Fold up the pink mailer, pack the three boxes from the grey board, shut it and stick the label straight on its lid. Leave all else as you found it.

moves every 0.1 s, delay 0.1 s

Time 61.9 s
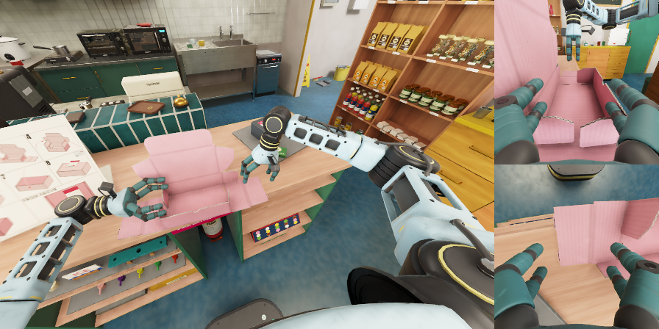C545 R510615353480598494406479474087t519449631i519552631m481552631r481449631e583569315 L433610323596505527527500404086t519551632i519449631m481449631r481551631e396600234 E480545

R476519521
R472515505 Lm500501501
R479509488
R490504476
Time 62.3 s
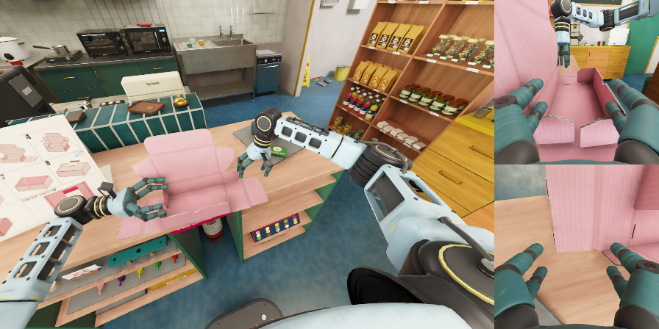C545 R504620359480598493406479474087t519449631i519552631m481552631r481449631e576571317 L433610323596505527527500404086t519551632i519449631m481449631r481551631e396600234 E480545

R497501468 Lr500499500
R497500465 Lr500500499
R490500467 Lr500500499
R483500470500500500500 Lr500501500
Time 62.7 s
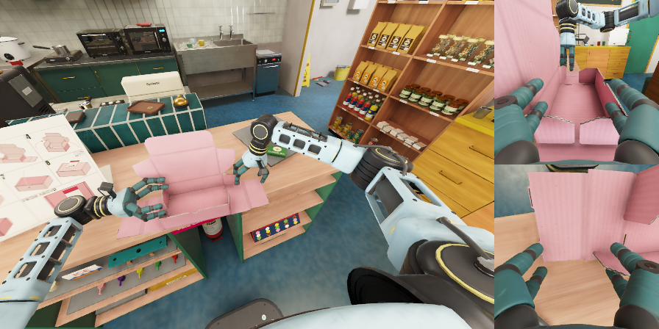C545 R502622351480598495406479474087t519449631i519552631m481550632r481449631e579572316 L433609323596505527527500404086t519551632i519449631m481450632r481550631e396600234 E480545

R476501474503500501500e491501503 Lm500499500
R471501480506499502500m500503499
R467501488510499503500m500505499
R466502495512499503500m500510498
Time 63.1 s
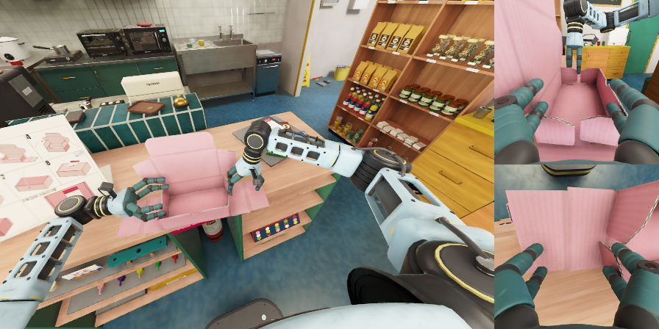C545 R495622343479598498406479474089t519449631i519554631m481544632r481449631e578573316 L433610323596505527527500404086t519551632i519449631m481450632r481552631e396600234 E480545

R469503501512499503500i500494501m500514498 Lm500499499r500497500
R473503505510499502500i500490502m500518498 Lr500497501
R480502508508499502500m500516497 Lr500497501
R489500507i500498500m500511498 Lr500497501
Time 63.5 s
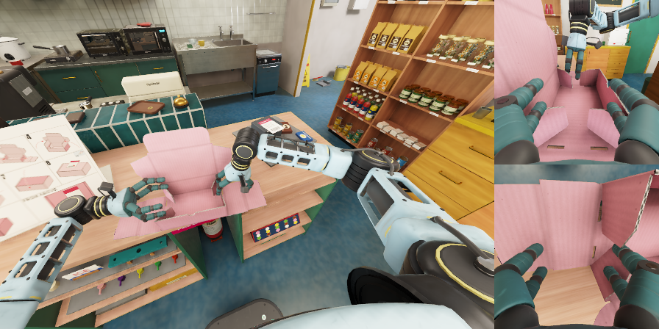C545 R486623343476597509406479471088t519449631i519553631m481549631r481449631e573574317 L433610323596505527527500404086t519551632i519449631m481448631r481552631e397600234 E480545

R507496499497500499500i500501500
R524491491490500497500
R532478490487500497500m500501500
R531468494487500497500m500498501 Lm500502501
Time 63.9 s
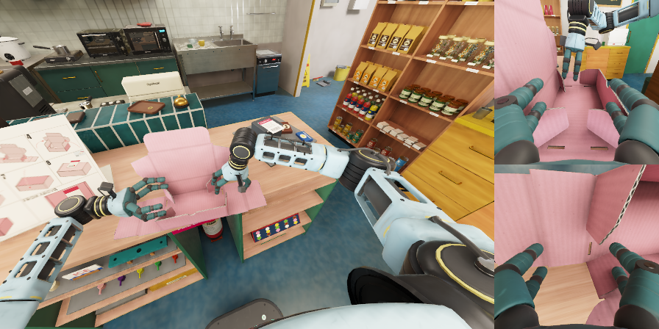C545 R486622343476597509406480471086t519449631i519551631m481559629r481449631e573574317 L433610323596505527527500404086t519551632i519449631m481448630r481551631e397600234 E480545

R521471498m500497501e507499498
R511482500494500498500m500496501e496516496
Rm500494501e488531493
Re484537491
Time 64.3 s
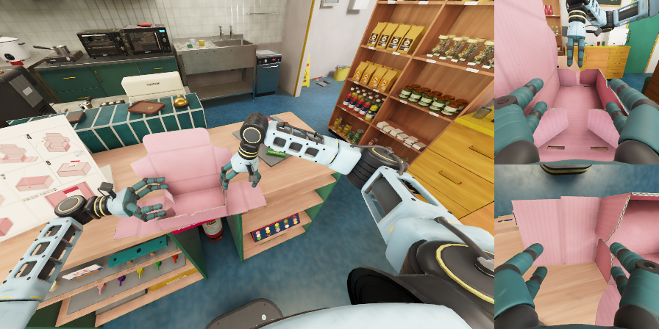C545 R493613342478598499406479473087t519449631i519551631m481557630r481449631e576573317 L433610323596505527527500404086t519551632i519449631m481449631r481551631e396600235 E480545

Re481540488
R507499497499500503500t500509497i500491496m500490499r500509496e493534486
R519497493496500510500t500512491i500488492m500487493r500511492e517523482
R530495488494500516500t500512488i500487488m500487489r500513488
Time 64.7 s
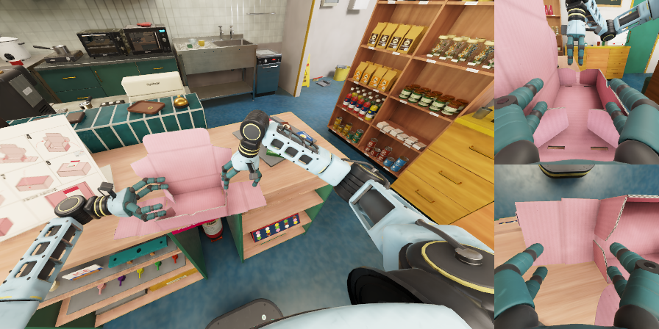C545 R494613341478598497406478473082t519451630i519550631m481551631r481451631e571585313 L433610323596505527527500404086t519551632i519449631m481449631r481551631e397600234 E480545

R537493486492500520500t500506491i500493491m500493491r500507491 Lr500498500
R538495485492500522500t500501500i500497500m500497500r500503500
R534500488493502523500t500506498i500491498m500490498r500509498e552505460
R531505490495505523500t500501499i500499498m500498497r500501498e548506456
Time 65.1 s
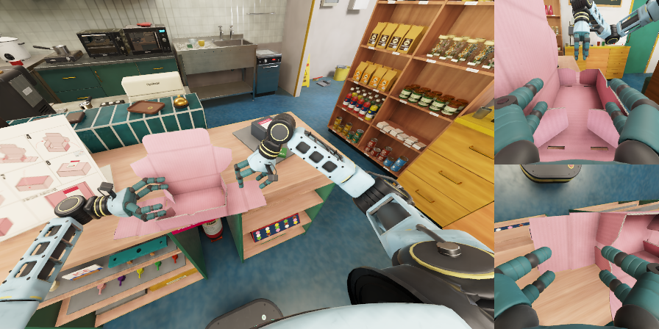C545 R504611337460591490412458476059t519462620i519537621m481539622r481462621e586589305 L433610323596505527527500404086t519551632i519449631m481449631r481550631e396600234 E480545

R529508492496506523500 Lr500499500
R528510493496507523500
R527510494496507523500
R527511494496507523500
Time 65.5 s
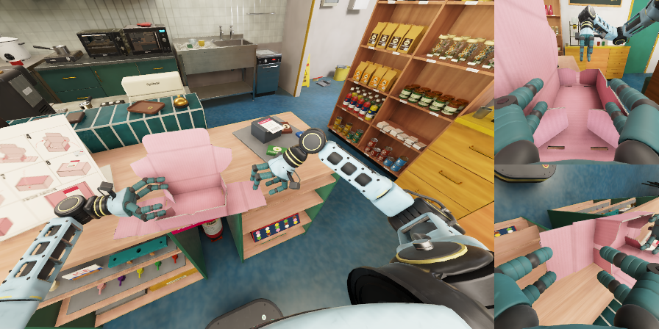C545 R513612334437577488425436483056t519464619i519536619m481536619r481464619e601590290 L433609323596505527527500404086t519551632i519449631m481449631r481550631e396600235 E480545

R527512494496507523500
R527512494497508523500
R527513494497508522500
R525515494497508520500
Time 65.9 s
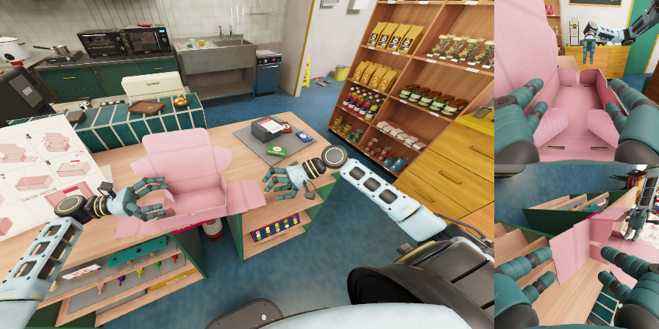C545 R521615333418557491444418492057t519464619i519536619m481536619r481464619e608592275 L433609324596505527527500404086t519551632i519449631m481449631r481550631e396600235 E480545

R520520495497506516500 Lm500499500r500500501
R513525496498504511500
R506530497499502506500
R501533498 Lr500499500
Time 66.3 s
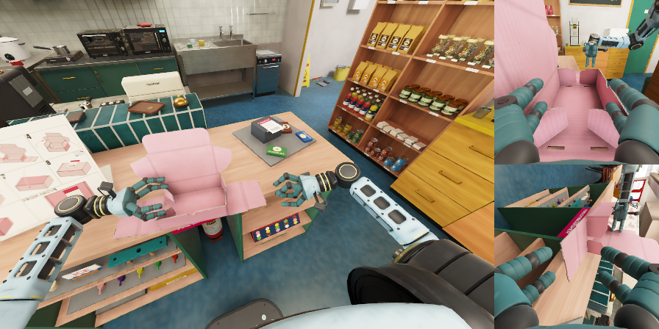C545 R527620332408540496460408498057t519464619i519536619m481536619r481464619e606599263 L433609324596505527527500404086t519551632i519449631m481449631r481551631e396600235 E480545

R499534498
R498530499
R498520499
hold
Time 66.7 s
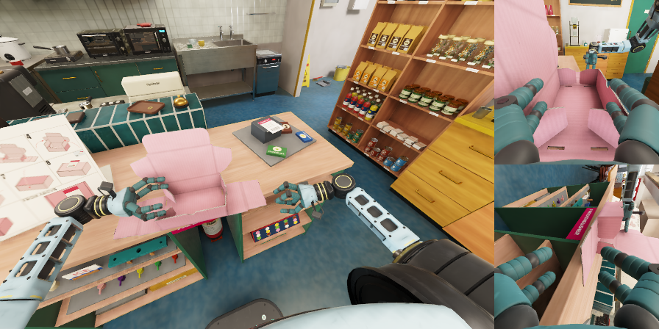C545 R528631331407537496463407498057t519464619i519536619m481536619r481464619e603603261 L433609324596505527527500404086t519551632i519449631m481449631r481551631e396600235 E480545

Lm500500499
Lr500498500
hold
hold
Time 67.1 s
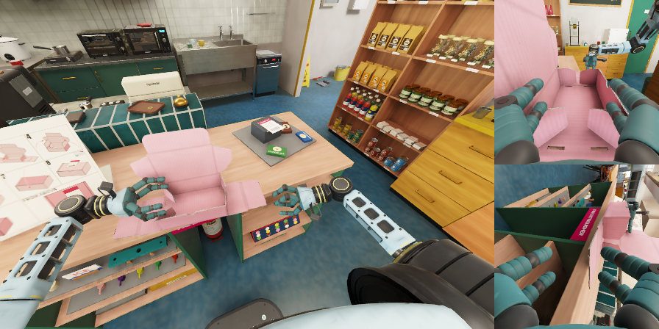C545 R527633331407537496463407498057t519464619i519536619m481536619r481464619e602603261 L433609324596505527527500404086t519551632i519449631m481449631r481551631e396600235 E480545

hold
R498509498
R496518495500501500500 Lm500500501
R494525493
